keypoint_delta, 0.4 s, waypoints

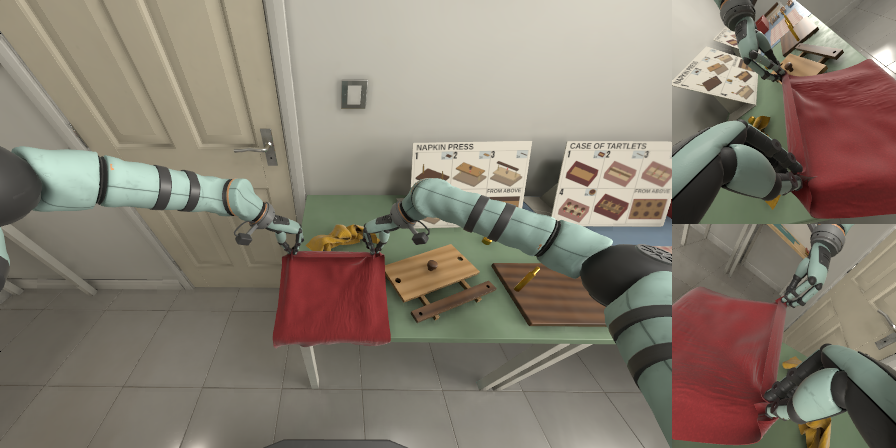R 99 444 394, -1 100 -6, -93 2 37, 0, tips 11 32 106, 20 39 105, 6 43 107. L -116 445 394, 0 100 -5, -93 -2 -37, 0, tips 13 -34 105, 21 -43 106, 5 -44 106. Base. Head 0 34. Camera 571, 0 67 74, 100 0 0

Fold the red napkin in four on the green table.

R501505566500501513500501514t502512496i498495498m499492496 L499506566495500510504500514t501491497i498505498m500506497 B500500500 E500499
